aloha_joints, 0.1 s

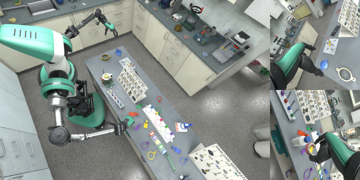R joints 32 94 -40 94 119 -45 -71, 464 -482 185, 25 -19 -95, 60 80 0, 30, tips 15 16 124, 16 77 125, 7 45 63, -10 43 56, -22 42 51. L joints 32 65 3 102 79 -90 -8, 467 400 326, 0 0 -100, -92 39 0, 94, tips 15 8 124, 23 -99 126, 7 -102 126, -10 -40 66, -22 -39 60. Torso joints 337. Base. Camera 351 -679 1214, 20 42 -88, 96 -25 10
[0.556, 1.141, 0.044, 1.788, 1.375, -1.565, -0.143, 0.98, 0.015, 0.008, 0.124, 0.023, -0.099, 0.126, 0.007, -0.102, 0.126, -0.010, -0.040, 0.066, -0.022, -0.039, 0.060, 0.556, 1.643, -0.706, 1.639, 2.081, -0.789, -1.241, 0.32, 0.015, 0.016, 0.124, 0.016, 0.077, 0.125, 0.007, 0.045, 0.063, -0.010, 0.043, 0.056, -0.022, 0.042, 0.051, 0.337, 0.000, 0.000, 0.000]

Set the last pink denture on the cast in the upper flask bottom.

[0.557, 1.142, 0.045, 1.789, 1.376, -1.567, -0.142, 0.98, 0.015, 0.008, 0.124, 0.024, -0.102, 0.125, 0.007, -0.102, 0.126, -0.010, -0.040, 0.065, -0.021, -0.039, 0.060, 0.603, 1.786, -0.777, 1.881, 2.150, -0.728, -1.220, 0.16, 0.016, 0.033, 0.122, 0.017, 0.059, 0.122, 0.007, 0.045, 0.063, -0.010, 0.043, 0.056, -0.022, 0.042, 0.051, 0.336, 0.000, 0.000, 0.000]
